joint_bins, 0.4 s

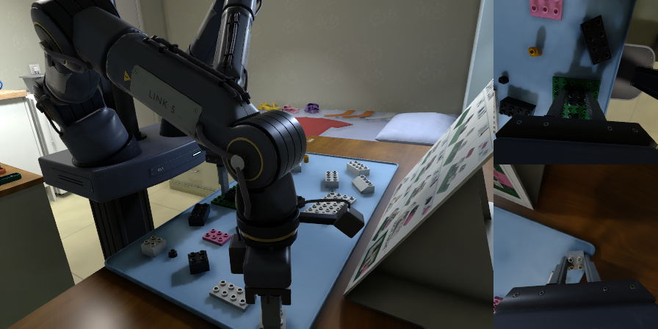R joints 13 64 4 49 -26 64 -27, 641 -322 26, 0 0 -100, 45 -89 0, 31. L joints -26 57 12 102 -42 42 -19, 387 -50 32, 0 0 -100, -100 -1 0, 39. Torso joints 472. Base. Camera 801 -587 346, -53 77 -34, 83 55 -7

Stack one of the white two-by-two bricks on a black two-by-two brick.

126 122 128 133 128 129 130 0 129 122 131 130 131 133 126 89 128 128 128 128
